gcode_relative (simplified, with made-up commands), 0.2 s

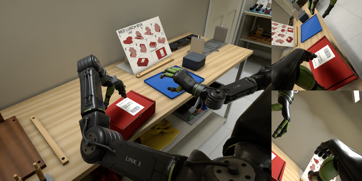R 494 -169 987, 86 -5 -51, 51 17 84, 50, tips 15 14 124, 21 79 125, 4 79 125, -13 79 122, -27 82 109. L 587 54 954, 0 8 -100, -14 99 7, 96, tips 15 12 123, 21 -104 125, 3 -107 126, -12 -107 122, -28 -104 103. Base. Camera 27 436 1482, 61 -54 -58, -68 -73 -3

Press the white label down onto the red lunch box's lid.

T1 G91 G1 X-0.1 Y0.3 Z0.1
T2 G91 G1 X-29.7 Y32.0 Z17.8
